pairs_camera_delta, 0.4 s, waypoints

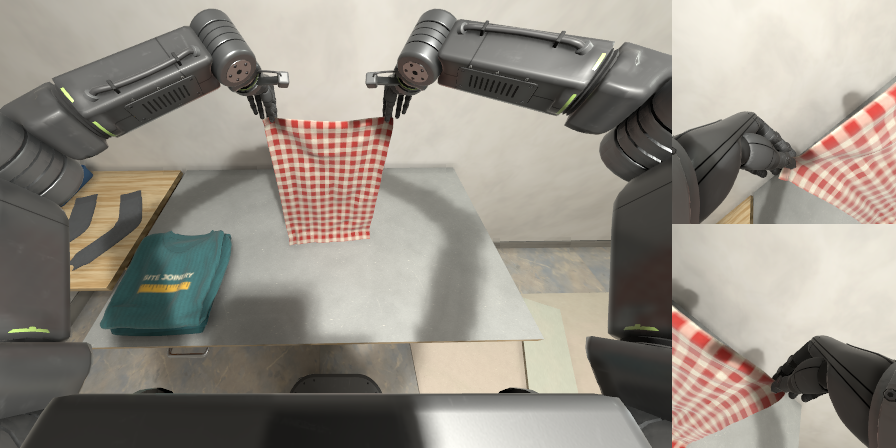R 124 -260 535, 1 48 88, -1 -88 48, 0, tips 13 34 106, 18 44 106, 6 44 107, -10 38 102, -24 40 92. L -152 -257 531, 0 47 88, 1 88 -47, 0, tips 12 -35 106, 18 -44 106, 4 -42 106, -11 -38 102, -23 -40 92. Base. Head 0 52. Camera 1530, 0 -61 -79

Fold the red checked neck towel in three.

R: position x=+0 y=-4 z=-1 rotation rx=-0.5 ry=+0.0 rz=+0.0 thumb thumb_x=+4 thumb_y=+40 thumb_z=-22 index index_x=-2 index_y=-21 index_z=-11 middle middle_x=-2 middle_y=-13 middle_z=-7 ring ring_x=+0 ring_y=+0 ring_z=+0 little little_x=+0 little_y=+0 little_z=+0 | L: position x=+0 y=-4 z=+0 rotation rx=+0.5 ry=+0.0 rz=-0.1 thumb thumb_x=+5 thumb_y=-39 thumb_z=-21 index index_x=-3 index_y=+23 index_z=-12 middle middle_x=+1 middle_y=+12 middle_z=-6 ring ring_x=+0 ring_y=+0 ring_z=+0 | base forward=+0 left=+0 turn_left=+0.0
